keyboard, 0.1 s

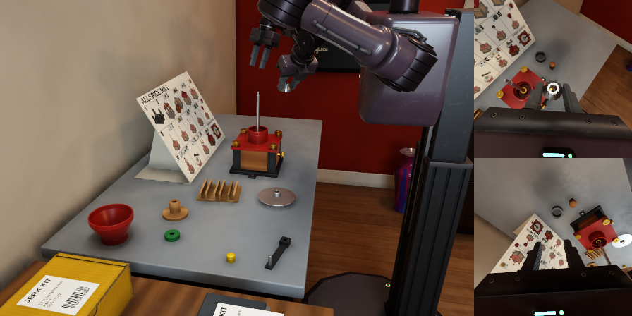R 73 251 1440, -27 95 -15, 65 7 -75, 40. L 156 282 1221, -22 78 59, 93 0 36, 35. Base. Camera 553, 0 40 92, 100 1 0

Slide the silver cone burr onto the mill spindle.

L> a21 r9 s5 e4 x35
